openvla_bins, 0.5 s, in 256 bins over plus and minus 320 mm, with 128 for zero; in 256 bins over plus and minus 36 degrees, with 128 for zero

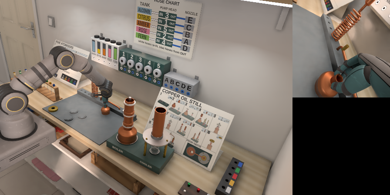R -259 48 1412, -9 87 49, -7 -50 86, 13, tips 13 25 105, 21 51 106, 5 51 105. Base. Camera 1590, 9 -87 -49

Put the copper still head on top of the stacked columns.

145 108 89 125 162 147 0 128 129 128 128 128 128 128 128 128 128 128 128
